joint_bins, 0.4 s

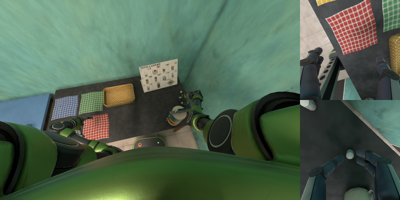R joints 32 18 47 44 -66 79, 505 -408 38, 0 0 -100, -66 -75 0, 29, tips 0 -23 145, 12 24 146, -12 23 146. L joints 61 -10 114 40 -95 105, 298 471 229, 0 0 -100, 94 -35 0, 126, tips 0 75 145, 12 -74 147, -12 -74 147. Torso joints 843. Base. Camera 94 -7 1027, 43 -5 -90, -11 -99 0

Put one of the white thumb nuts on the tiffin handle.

128 135 109 132 137 118 65 128 126 128 128 129 128 128 130 129 128 128 128 128 128 128 255 128 128 128 128 128 128 128 128 128 128 128 128 128
